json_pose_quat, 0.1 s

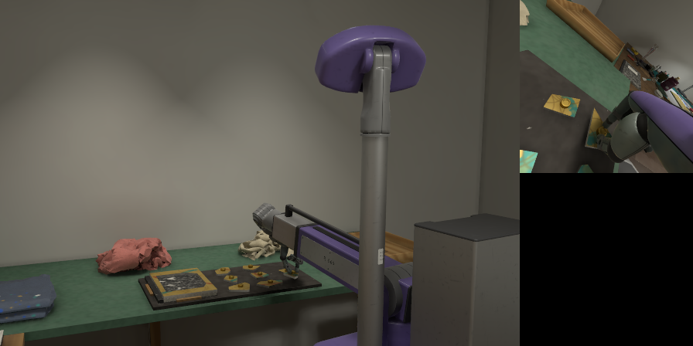R 632 -69 53, 0 2 -100, -17 -98 -2, 0, tips 15 37 121, 15 64 122, 7 32 72, -8 28 66, -17 31 57. Base. Camera -836 872 601, 87 -48 -12, -48 -88 0
{"arm": {"position": [0.632, -0.069, 0.053], "rotation": [0.009, -0.996, 0.087, 0.000], "gripper": 0.000, "thumb": [0.015, 0.037, 0.121], "index": [0.015, 0.064, 0.122], "middle": [0.007, 0.032, 0.072], "ring": [-0.008, 0.028, 0.066], "little": [-0.017, 0.031, 0.057]}, "base": [0.000, 0.000, 0.000]}

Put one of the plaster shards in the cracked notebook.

{"arm": {"position": [0.632, -0.069, 0.055], "rotation": [0.009, -0.997, 0.082, 0.000], "thumb": [0.016, 0.045, 0.118], "index": [0.016, 0.056, 0.121], "middle": [0.007, 0.032, 0.071], "ring": [-0.008, 0.029, 0.064], "little": [-0.017, 0.031, 0.058]}}
